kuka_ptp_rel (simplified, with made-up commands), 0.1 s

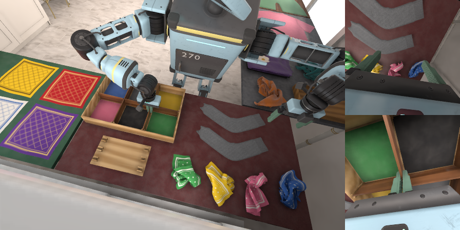R joints 103 52 -104 130 73 -78 81, 348 -203 58, -1 1 -100, 0 -100 -1, 4. L joints 143 80 -108 122 -79 99 -137, 374 396 260, -1 1 -100, -1 100 1, 110. Torso joints 446. Base. Camera 785 -43 793, -51 -4 -86, -22 97 9

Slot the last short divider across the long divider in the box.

R: PTP_REL {A1 -0.23, A2 0.03, A3 -0.10, A4 -0.16, A5 -0.26, A6 0.17, A7 -0.12}
R: GRIP(0.2)
